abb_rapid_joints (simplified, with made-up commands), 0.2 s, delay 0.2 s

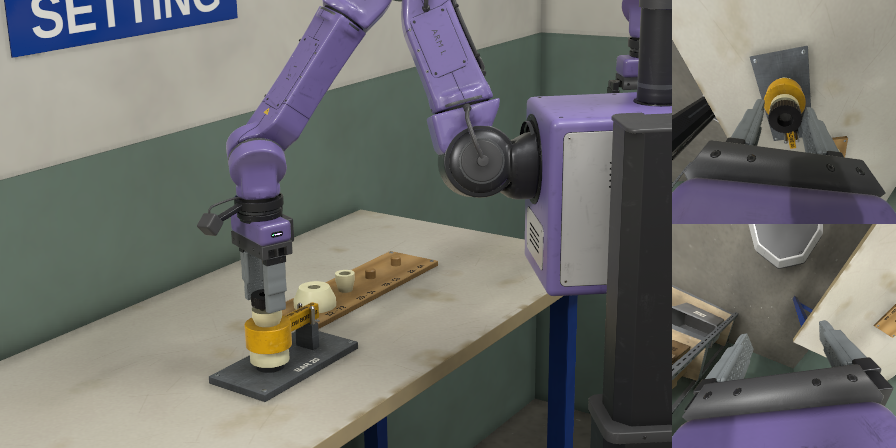R joints 144 35 68 119 103 99 -138, 349 -77 284, 0 0 -100, 0 100 0, 94. L joints 165 12 -89 133 37 -43 -158, 81 553 125, 0 0 -100, 86 51 0, 54. Torso joints 721. Base. Camera -1396 469 697, 95 -2 -30, -3 -100 -4
T_ROB_R: MoveAbsJ [144.1,34.8,68.4,118.7,103.4,99.0,-138.1], v10, fine, tool0;
T_ROB_R: g_MoveTo 94.0;
T_ROB_L: MoveAbsJ [164.7,12.1,-88.7,132.9,36.8,-43.5,-157.7], v10, fine, tool0;
T_ROB_L: g_MoveTo 53.6;
Set_torso [721.0];
Set_base [0.0,0.0,0.0];

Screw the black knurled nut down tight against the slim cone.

T_ROB_R: MoveAbsJ [144.1,34.8,68.3,118.7,103.4,99.0,-138.1], v10, fine, tool0;
T_ROB_L: MoveAbsJ [150.0,11.8,-89.5,133.0,58.9,-52.0,-108.8], v300, fine, tool0;
Set_base [0.1,0.0,0.0];
